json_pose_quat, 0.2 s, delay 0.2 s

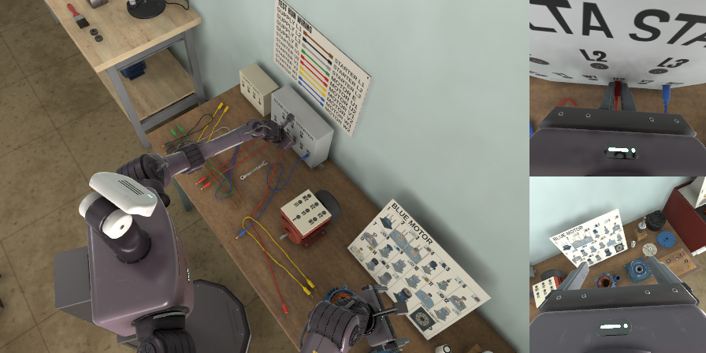R 588 -272 527, 68 0 -73, 0 -100 0, 110. L 617 545 84, 53 20 -82, 36 -93 0, 11. Base. Camera 251 -364 1520, 13 47 -87, 96 -26 0
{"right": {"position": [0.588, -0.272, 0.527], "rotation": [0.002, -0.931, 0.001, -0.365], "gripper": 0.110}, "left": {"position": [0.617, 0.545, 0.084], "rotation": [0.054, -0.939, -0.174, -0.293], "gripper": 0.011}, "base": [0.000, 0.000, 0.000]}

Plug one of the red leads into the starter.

{"right": {"position": [0.592, -0.270, 0.526], "rotation": [0.001, -0.932, 0.001, -0.364]}, "left": {"position": [0.620, 0.546, 0.085], "rotation": [0.054, -0.935, -0.174, -0.303], "gripper": 0.001}, "base": [0.000, 0.000, -0.001]}
